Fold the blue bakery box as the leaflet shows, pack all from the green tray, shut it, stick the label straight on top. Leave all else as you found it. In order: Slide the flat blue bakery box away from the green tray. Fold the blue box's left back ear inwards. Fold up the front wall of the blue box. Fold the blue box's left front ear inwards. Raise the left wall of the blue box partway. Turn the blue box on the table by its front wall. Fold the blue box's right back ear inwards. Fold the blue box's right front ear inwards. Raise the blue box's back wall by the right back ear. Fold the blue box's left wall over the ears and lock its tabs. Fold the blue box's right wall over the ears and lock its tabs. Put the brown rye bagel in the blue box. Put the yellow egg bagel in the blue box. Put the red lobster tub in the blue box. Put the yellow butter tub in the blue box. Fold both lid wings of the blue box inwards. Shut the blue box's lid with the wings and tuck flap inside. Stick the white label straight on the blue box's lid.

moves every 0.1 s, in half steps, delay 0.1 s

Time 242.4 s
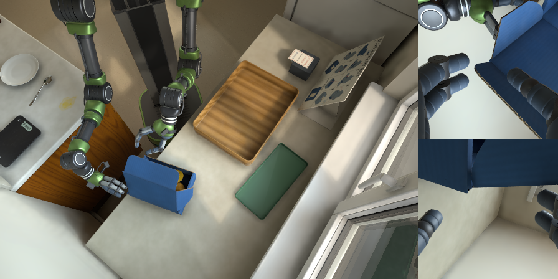C568 R391800309582537457544410506095t500444645i512556647m488556647e362775420 L427759346425538446563565457038t500528646i512473647m488473647e467776454

R477486548505500512500 L591520467479514473500t500495498i500504499m500504499
R486484554506500516500 L594526459476516468500t500501500i500499500m500499500
R492482560507500517500 L600528459475516463500t500500501i500501500m500501500
R496482561507500517500 L603530464476514462500t500502501m500499501
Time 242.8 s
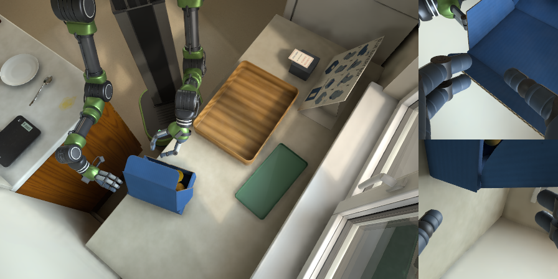C568 R386799315580543458549413504095t500444645i512556647m488556647e361777424 L442762342426542447567551446031t500524645i512476646m488476646e472776453

R503484561506498514500 L605528465476512462500t500496500i500503500m500503500
R508488557503498511500 L601528463476510462500t500499500i500501500m500501500
R517492553502498507500 L592530459479510460500m500501500
R524494545 L583530454479510458500m500501500
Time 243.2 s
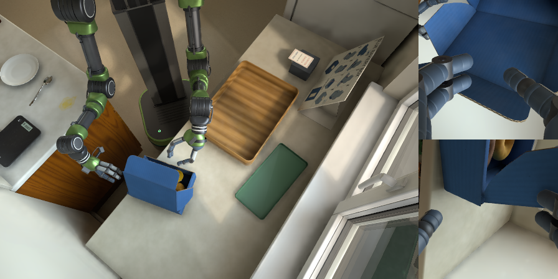C568 R386797325576551459557418501095t500444645i512556647m488556647e363779430 L459767335432551447571528435030t500524645i512477646m488476646e477775452

R520496531 L567530443481508459500
R511498518 L554528431482508457500t500499500m500500501
L537528413482506457500i500501500m500501500
L522526404484506457500
